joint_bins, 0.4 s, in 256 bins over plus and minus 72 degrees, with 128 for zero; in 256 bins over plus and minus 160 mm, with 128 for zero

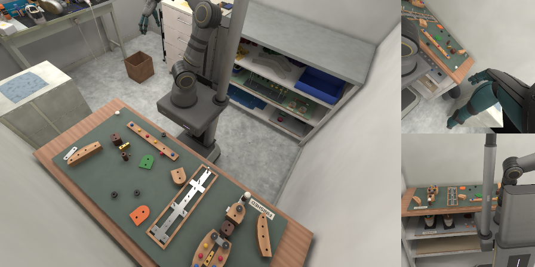R joints 37 -27 -63 98 13 99 -95, 0 -249 302, 0 0 -100, 100 0 0, 81, tips 13 -10 103, 18 89 104, 3 90 105. Torso joints 523. Base. Camera 629 472 773, -49 -29 -82, -59 80 7

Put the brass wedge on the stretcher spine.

130 132 138 128 128 126 127 255 128 128 128 128 128 128 128 128 128 128 128 128 128
